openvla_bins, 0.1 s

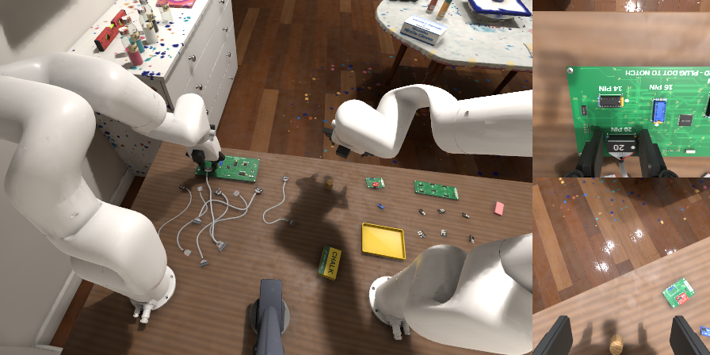R 258 -96 832, 27 13 95, 85 44 -30, 89. L -204 -46 941, 0 56 83, 99 12 -8, 35. Camera 796, 0 -56 -83

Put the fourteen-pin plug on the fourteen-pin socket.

128 128 128 128 128 128 254 131 126 123 128 128 128 101
